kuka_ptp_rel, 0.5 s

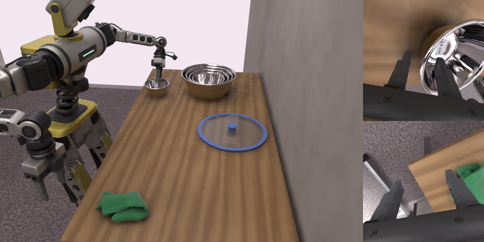R joints 91 113 -97 128 -94 86 -163, 232 -448 157, 0 0 -100, 4 100 0, 64. L joints 114 123 -125 89 -80 85 -22, 170 547 58, 6 -40 -91, 16 -90 41, 35. Torso joints 438. Base. Camera 771 -956 767, -25 82 -52, 96 29 0

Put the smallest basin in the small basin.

R: PTP_REL {A1 0.08, A2 0.04, A3 0.18, A4 0.01, A5 0.14, A6 0.21, A7 -0.04}
L: PTP_REL {A1 0.59, A2 0.72, A3 0.52, A4 0.52, A5 -0.63, A6 0.59, A7 0.04}
L: GRIP(0.0)
SET_torso({t1 -1.1})
